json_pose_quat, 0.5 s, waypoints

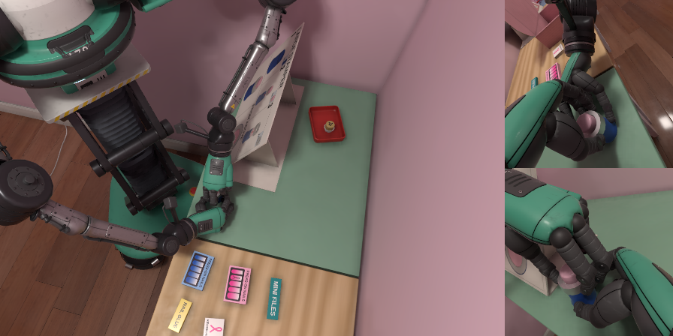R 373 104 19, -61 51 -60, 64 77 0, 31, tips 17 23 124, 24 69 125, 6 69 125, -10 43 56, -22 41 51. L 364 109 56, -1 0 -100, -71 71 1, 35, tips 18 -21 124, 24 -70 125, 6 -71 125, -10 -42 56, -22 -42 51. Base. Camera 724 -54 939, -35 29 -89, 62 79 2
{"right": {"position": [0.373, 0.104, 0.019], "rotation": [0.420, -0.305, -0.841, -0.152], "gripper": 0.031, "thumb": [0.017, 0.023, 0.124], "index": [0.024, 0.069, 0.125], "middle": [0.006, 0.069, 0.125], "ring": [-0.010, 0.043, 0.056], "little": [-0.022, 0.041, 0.051]}, "left": {"position": [0.364, 0.109, 0.056], "rotation": [0.006, 0.382, -0.924, 0.000], "gripper": 0.035, "thumb": [0.018, -0.021, 0.124], "index": [0.024, -0.070, 0.125], "middle": [0.006, -0.071, 0.125], "ring": [-0.010, -0.042, 0.056], "little": [-0.022, -0.042, 0.051]}, "base": [0.000, 0.000, 0.000]}

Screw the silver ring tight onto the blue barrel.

{"right": {"position": [0.371, 0.103, 0.017], "rotation": [0.423, -0.305, -0.840, -0.152], "gripper": 0.017, "thumb": [0.015, 0.050, 0.115], "index": [0.021, 0.052, 0.121], "middle": [0.005, 0.056, 0.120], "little": [-0.021, 0.040, 0.052]}, "left": {"position": [0.367, 0.109, 0.056], "rotation": [0.008, 0.354, -0.935, 0.000], "gripper": 0.020, "thumb": [0.012, -0.042, 0.119], "index": [0.022, -0.060, 0.123], "middle": [0.006, -0.063, 0.123], "ring": [-0.010, -0.043, 0.055], "little": [-0.022, -0.041, 0.051]}}
